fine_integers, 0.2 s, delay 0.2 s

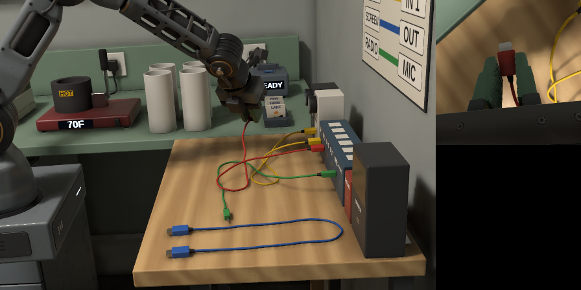R 584 202 94, 31 50 -81, 85 -53 0, 19. Camera 486 -998 442, 1 94 -33, 100 -4 -7
58394,20223,9428,-23883,-13302,-7740,1857

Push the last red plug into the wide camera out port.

61741,24103,9703,-27005,-8281,-8988,0
